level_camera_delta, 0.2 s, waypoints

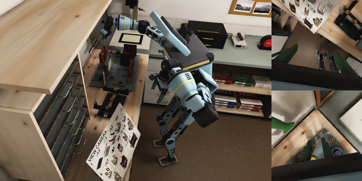R -271 974 1786, -30 93 23, 62 0 79, 28. L 147 822 862, -25 97 -5, -20 0 98, 110. Base. Camera 1175, 2 68 73, 100 -3 0

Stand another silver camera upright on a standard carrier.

R500530500 L500499500 B500500500
